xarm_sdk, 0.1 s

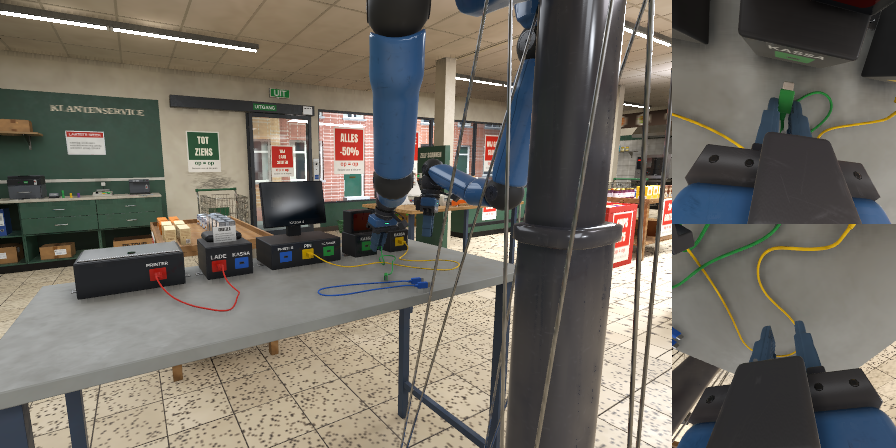R 471 -235 97, -5 13 -99, 61 -78 -13, 28. L 567 -86 49, 34 -1 -94, 1 -100 1, 16. Base. Camera -466 649 320, 87 -48 -15, -48 -87 -1
right.set_servo_cartesian([470.9, -234.7, 97.4, -172.4, -2.5, 37.4])
right.set_gripper_position(252)
left.set_servo_cartesian([566.6, -86.3, 48.5, 179.3, -20.2, 0.7])
left.set_gripper_position(143)
base.move(0.0, 0.0, 0.0)

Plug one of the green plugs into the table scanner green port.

right.set_servo_cartesian([465.3, -249.0, 97.2, -176.8, -0.3, 42.5])
left.set_servo_cartesian([579.0, -85.7, 46.2, 179.9, -20.0, 0.5])
left.set_gripper_position(0)
base.move(0.1, 0.0, 0.0)
